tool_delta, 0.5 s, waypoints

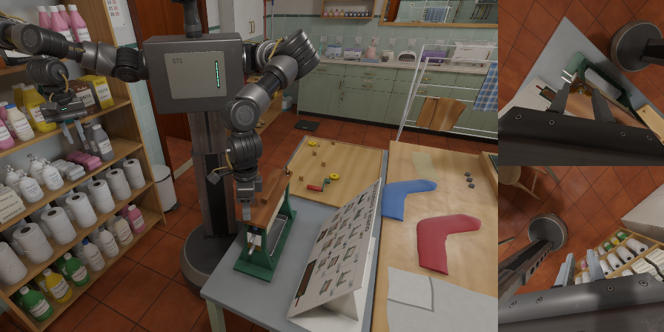R -571 384 768, 0 100 0, -83 0 -56, 24. L -22 529 569, -1 100 0, -3 0 100, 41. Base. Camera 1614, -1 55 83, 100 3 0

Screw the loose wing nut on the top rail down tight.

R499499499500500501500 L496500499500499559490 B500500500
